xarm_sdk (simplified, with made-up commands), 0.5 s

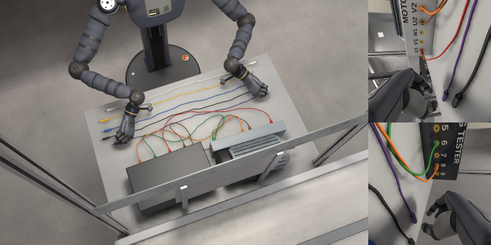R 617 -375 48, 5 -77 -64, 99 -2 10, 8, tips 15 31 125, 16 63 126, 6 43 74, -10 41 66, -21 39 59. L 613 366 48, 11 76 -64, -99 5 -10, 9, tips 15 -30 124, 16 -63 125, 6 -44 74, -10 -40 66, -22 -39 59. Base. Camera 1278 -254 1688, -36 11 -93, 33 94 -2
right.set_servo_cartesian([617.3, -374.9, 47.9, 170.7, 49.8, 82.0])
right.set_gripper_position(67)
right.move_thumb(14.8, 30.7, 124.8)
right.move_index(15.6, 63.2, 125.6)
right.move_middle(6.3, 43.4, 74.4)
right.move_ring(-9.7, 40.7, 65.6)
right.move_little(-21.5, 39.3, 59.3)
left.set_servo_cartesian([613.4, 366.1, 47.5, -170.7, 49.7, -85.8])
left.set_gripper_position(77)
left.move_thumb(15.1, -29.9, 124.1)
left.move_index(15.5, -63.2, 125.0)
left.move_middle(6.5, -44.1, 74.0)
left.move_ring(-10.2, -39.9, 65.9)
left.move_little(-21.7, -39.5, 59.2)
base.move(0.0, 0.0, 0.0)

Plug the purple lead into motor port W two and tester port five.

right.set_servo_cartesian([618.5, -376.4, 15.7, 170.7, 49.8, 82.0])
right.move_thumb(14.6, 30.6, 124.8)
right.move_index(15.2, 62.6, 125.8)
right.move_middle(6.2, 43.2, 73.8)
right.move_little(-21.3, 39.4, 59.4)
left.set_servo_cartesian([615.0, 366.2, 14.9, -170.7, 49.6, -84.2])
left.set_gripper_position(75)
left.move_thumb(15.1, -30.4, 124.1)
left.move_index(15.4, -63.1, 125.0)
left.move_ring(-10.2, -39.8, 65.9)
left.move_little(-21.3, -39.5, 58.8)
base.move(0.1, 0.0, 0.0)
